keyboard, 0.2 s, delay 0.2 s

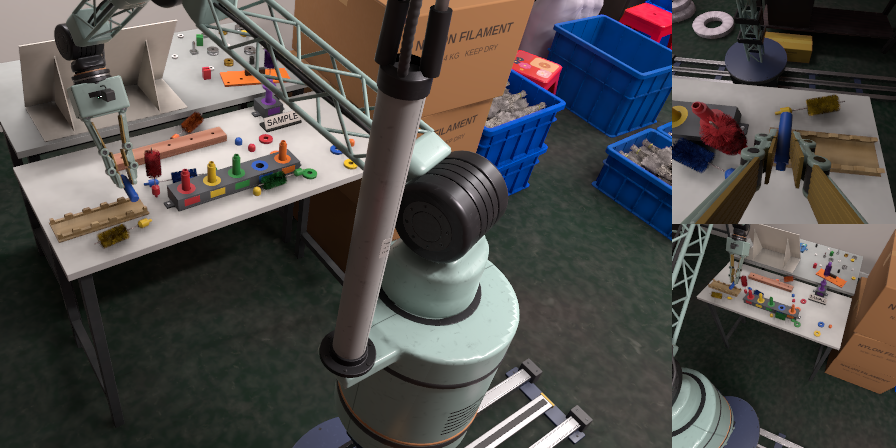R -421 1004 1230, 32 84 -43, -83 4 -55, 20. Base. Camera 1858, 8 67 74, 99 -11 0

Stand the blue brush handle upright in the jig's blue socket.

> d7 r29 s4 i8 e1 x6
